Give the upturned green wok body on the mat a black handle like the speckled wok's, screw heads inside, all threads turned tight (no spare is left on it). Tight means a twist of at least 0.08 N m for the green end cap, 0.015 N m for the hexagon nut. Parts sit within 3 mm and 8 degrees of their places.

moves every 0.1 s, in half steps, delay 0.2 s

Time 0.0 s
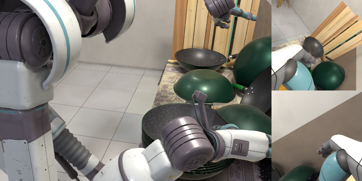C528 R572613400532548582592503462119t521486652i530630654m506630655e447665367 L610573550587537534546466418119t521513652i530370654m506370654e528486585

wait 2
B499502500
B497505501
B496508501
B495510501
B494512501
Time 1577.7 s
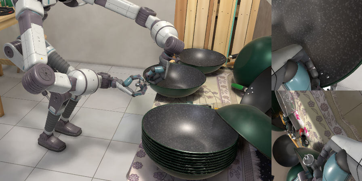C528 R518678619588454510544572447000t524543633i527573636m509554592e394645551 L519678620414544474470416455000t524454634i527432635m509446585e520614730

R504500501467516488500
R502502502469516490500
R502500500482510493500
hold
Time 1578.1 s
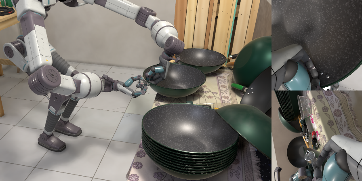C528 R518678619586450512541553426000t524543633i527573636m509554592e399649557 L519678620414544474470416455000t524454634i527432635m509446585e520614730

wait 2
Rt500501501i500498500
R500500502t500505501i500495500
Rt500505500i500495500
Rt500505500i501495500
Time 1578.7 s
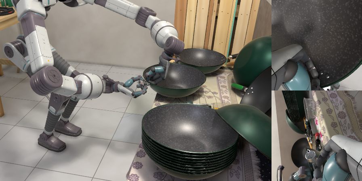C528 R518678619586450511540551424000t524544633i527573636m509554592e399650558 L519678620414544474470416455000t524454634i527432635m509446585e520614730

Rt500501500i500500499
R500500500502500502500t500502498i500497498
R500498502513494505500t501504497i501495497m500500497
R500498502526488509500t501506496i502493496m500499496
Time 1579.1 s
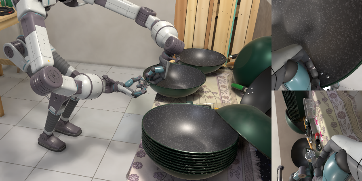C528 R518678619586450511540551424000t524547634i527570636m509554592e399650558 L519678620414544474470416455000t524454634i527432635m509446585e520614730

R498498500533484510500i501493497
R498498500533484510500m500500496
R498498500533484512500m500500496e486472470
R498498500533482512500m500500496
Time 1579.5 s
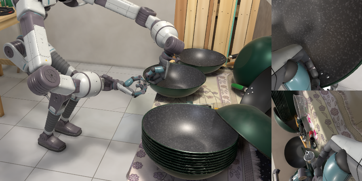C528 R518678619588453509543569442000t524548633i527570636m509554588e395646553 L519678620414544474470416455000t524454634i527432635m509446585e520614730

R498498500533482510500m500500496
R498498500533484512500
R498498500533484512500m500500496
R500498500531484510500
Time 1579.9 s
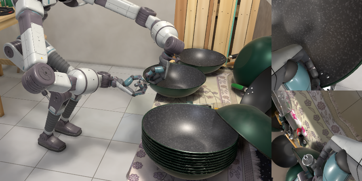C528 R518678619590457509543583464000t524548633i527570636m509554584e392641547 L519678620414544474470416455000t525454634i527432635m509446585e520614730

R500498498520488506500m500501497
hold
R500500500
hold
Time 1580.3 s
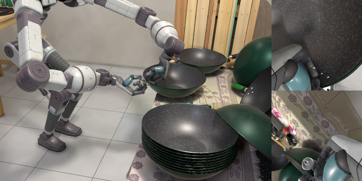C528 R518678619591460510541590484000t524548633i527570636m509555580e389637544 L519678620414544474470416455000t525454634i527432635m509446585e520614730

Rt501504498i501495497m500501499
Rt500501499i500498499m500500499
Rt500499500i500501500m500499500
Rm500499501
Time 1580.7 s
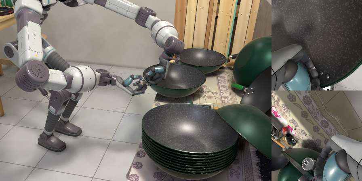C528 R518678619591460510541590484000t524547633i527570636m509556579e389637544 L519678620414544474470416455000t525454634i527432635m509446585e520614730

Rt500499500i500502500
Rt500497500i500503500m500500502
Rm500500507
Rm500499509
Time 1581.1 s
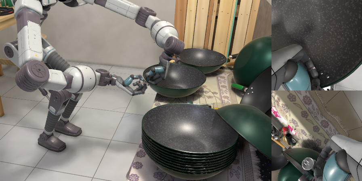C528 R518678619591460510541590484000t524546633i527571636m509555580e389637544 L519678620414544474470416455000t525454634i527432635m509446585e520614730

R500500500498502498500m500499509
R500502498485508495500m500500506
R500502498474512493500m500501504e518516517
R500502500467516490500
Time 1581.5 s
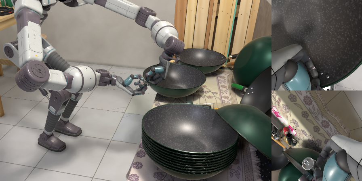C528 R518678619591459510542588478000t524544633i527573636m509553590e389638545 L519678620414544474470416455000t525454634i527432635m509446585e520614730

R500500500467516488500
R498504500467516488500m500500501
R500502500467518488500
R502502500467518488500
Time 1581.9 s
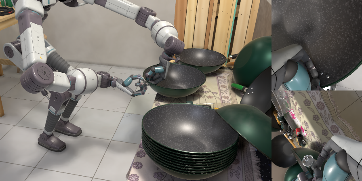C528 R518678619589455510544577453000t524544633i527573636m509554592e393643550 L519678620414544474470416455000t525454634i527432635m509446585e520614730

R504500501467518488500e526522529
R504500501467518488500
R504500499469516490500
R500502500482510493500
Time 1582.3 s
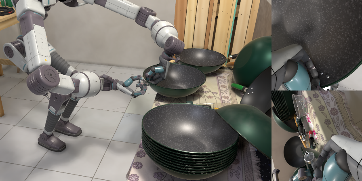C528 R518678619586451511541556428000t524544633i527573636m509554593e398648556 L519678620414544474470416455000t525454634i527432635m509446585e520614730

R500500500
R500500502500500500500
hold
Rt500501500i500498499
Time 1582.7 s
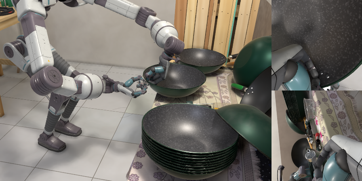C528 R518678619586450511540551424000t524544633i527573636m509554593e399650558 L519678620414544474470416455000t525454634i527432635m509446585e520614730

Rt500505501i500494500
hold
Rt500504500i500499500
R500498500t500501500i500501499
Rt501501498i501496497m500500499
R500500500502500500500t501503498i501493497m500500496
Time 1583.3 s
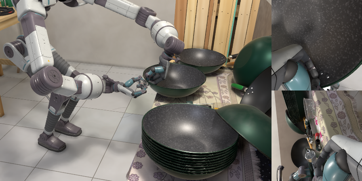C528 R518678619586450511540551424000t524548634i527570636m509554593e399650558 L519678620414544474470416455000t525454634i527432635m509446585e520614730

R500500500513494504500t501505497i502491497
R498500502526486509500m500500496
R498498502533484512500m500500496
R498496500533484512500i501493496m500500496
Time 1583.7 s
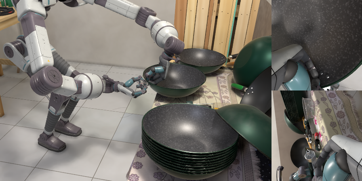C528 R518678619586450511541557429000t524547633i527570636m509554589e398648556 L519678620414544474470416455000t525454634i527432635m509446585e520614730

R498496500533482512500m500500496e486472470
R500498500533482510500m500500496 L500500500
R498498500533484510500
R498498500533484512500m500500496
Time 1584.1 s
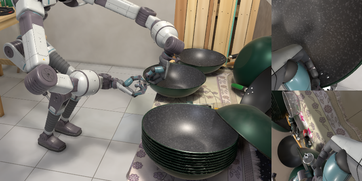C528 R518678619589455509544577454000t524547633i528569636m509554584e394643550 L519678620414544474470416455000t524454634i527432635m509446585e520614730

R498498500533482512500
R498498500531484510500
R500498500518490507500m500501498
R500498500507496503500
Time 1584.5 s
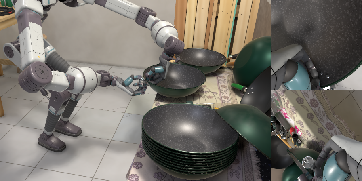C528 R518678619591459509542588478000t524547633i528569636m509555580e389638545 L519678620414544474470416455000t524454634i527432635m509446585e520614730

hold
Rt501505497i501494496
Rt500503498i500496498
Rt500501499i500499499
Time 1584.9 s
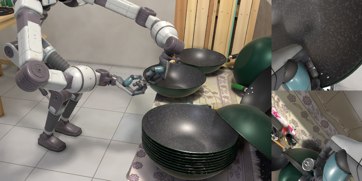C528 R518678619591460509541590484000t524547633i528569636m509555579e389637544 L519678620414544474470416455000t524454634i527432635m509446585e520614730

Rt500499500i500500501
Ri500501500
Rt500498500i500501500
Rt500498500i500502499
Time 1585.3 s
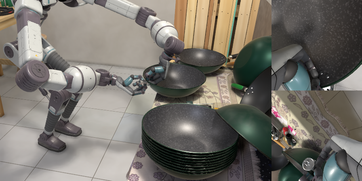C528 R518677619591460510541590484000t524546633i527571636m509555578e389637544 L519678620414544474470416455000t524454634i527432635m509446585e520614730

Rt500496500i500503500
Rt500498500i500503500m500499503
Rm500500507
Ri499500499m500501508
R500502500498500500500m500500508
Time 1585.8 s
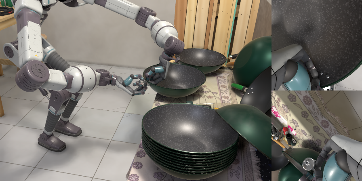C528 R518677619591460510541590484000t524544633i527574636m509555583e389637544 L519678620414544474470416455000t524454634i527432635m509446585e520614730

R500502500485506497500m500500507
R500502498472512491500m500500503e518516519
R498502498467516488500m500500503
R500502500467518488500
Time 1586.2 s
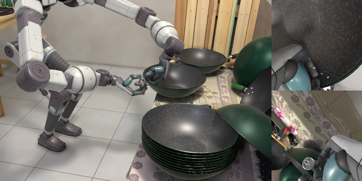C528 R518678619591459510542586472000t524544633i527573636m509555590e391639545 L519678620414544474470416455000t524454634i527432635m509446585e520614730

R500504500467518488500
R502500502467516488500m500499502
R502500500467516488500
R502500500467518488500m500500501e524522528
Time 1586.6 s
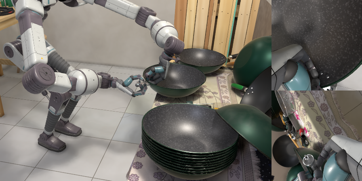C528 R518678619588454511544570444000t524544633i527573636m509554593e394644551 L519678620414544474470416455000t524454634i527432635m509446585e520614730

R502502500467518488500
R504500501469516490500
R502502502482510493500
R500500500
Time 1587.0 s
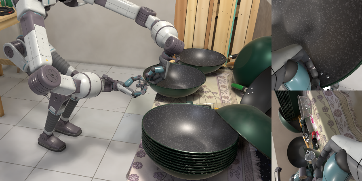C528 R518678619586450512541553426000t524544633i527573636m509554593e399649557 L519678620414544474470416455000t524454634i527432635m509446585e520614730

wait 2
Rt500501500i500498500
Rt500505500i500495500
hold
Rt500504500i500495500
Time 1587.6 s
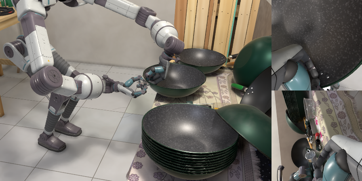C528 R518678619586450511540551424000t524544633i527572636m509554593e399650558 L519678620414544474470416455000t524454634i527432635m509446585e520614730

Rt500499500i500499499
R500500502502500502500t501501499i501497498m500500499
R500498502513494505500t501504497i501495496m500499496
R498498502526488509500t501506497i501493496
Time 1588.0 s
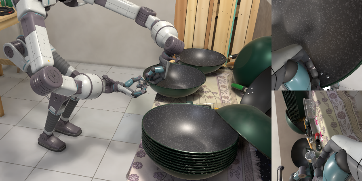C528 R518678619586450511540551424000t524547634i527570636m509554593e399650558 L519678620414544474470416455000t524454634i527432635m509446585e520614730

R498498500533484510500t501505497m500500496
R498498500533484510500t501506497m500500496
R498498500533484512500m500500496e486472470
R498498500533482512500m500500496
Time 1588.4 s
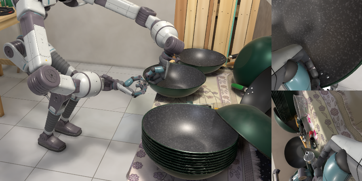C528 R518678619588453509543567439000t524547633i527570636m509554589e395646553 L519678620414544474470416455000t524454634i527432635m509446585e520614730

R498498500533482512500m500500496
R498498500533484512500
R498498500533484510500m500500496
R498498500531484510500
